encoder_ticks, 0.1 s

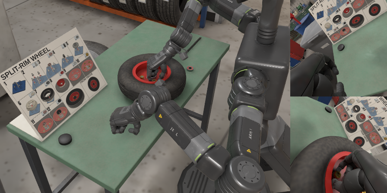R joints 108 26 -106 120 -120 58 -108, 415 23 84, 0 1 -100, 81 58 1, 7, tips 16 34 124, 15 69 126, 6 44 74, -10 40 66, -21 39 60. L joints 101 100 -79 126 82 -71 28, 372 422 169, 0 0 -100, -100 0 0, 9, tips 18 -30 106, 18 -65 108, 6 -43 74, -10 -40 66, -22 -39 59. Torso joints 249. Base. Camera 43 1039 940, 29 -69 -66, -92 -39 0
3282,2340,842,3417,678,2709,817,7,16,34,124,15,69,126,6,44,74,-10,40,66,-21,39,60,3199,3181,1146,3477,2983,1237,2364,9,18,-30,106,18,-65,108,6,-43,74,-10,-40,66,-22,-39,59,249,0,0,2048

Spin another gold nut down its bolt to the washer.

3281,2349,839,3394,693,2695,786,7,15,31,124,15,62,126,7,44,74,-10,40,66,-21,39,59,3199,3181,1146,3478,2983,1237,2364,10,18,-30,106,18,-64,108,6,-43,74,-10,-40,66,-22,-39,59,249,0,0,2048
